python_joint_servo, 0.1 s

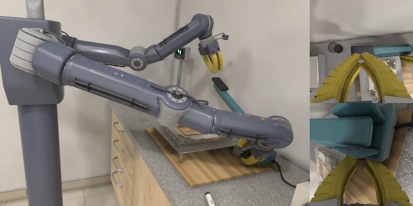R joints 69 29 -51 20 -109 98 134, 789 -380 40, 19 65 -74, 2 -75 -66, 22. L joints 80 -17 -26 50 55 -128 -101, 813 -73 333, 50 2 -87, 3 -100 0, 0. Camera 145 -1006 479, 34 89 -29, 94 -33 7
right.servo_j([1.204, 0.507, -0.895, 0.353, -1.908, 1.709, 2.338])
right.gripper.move(0.022)
left.servo_j([1.395, -0.292, -0.460, 0.881, 0.961, -2.232, -1.770])
left.gripper.move(0.000)

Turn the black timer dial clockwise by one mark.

right.servo_j([1.156, 0.567, -0.900, 0.555, -1.941, 1.634, 2.484])
left.servo_j([1.395, -0.293, -0.461, 0.878, 0.960, -2.230, -1.770])
